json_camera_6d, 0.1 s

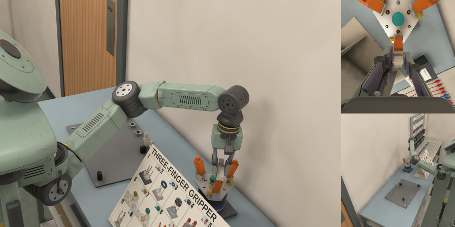R 154 172 1253, -8 85 52, 100 9 1, 21. Base. Camera 1014, 9 -85 -52
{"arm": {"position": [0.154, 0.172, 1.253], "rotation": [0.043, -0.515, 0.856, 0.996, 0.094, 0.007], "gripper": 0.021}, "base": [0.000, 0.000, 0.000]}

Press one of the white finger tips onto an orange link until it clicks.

{"arm": {"position": [0.155, 0.173, 1.255], "rotation": [0.042, -0.515, 0.856, 0.996, 0.094, 0.007], "gripper": 0.010}, "base": [0.000, 0.000, 0.001]}
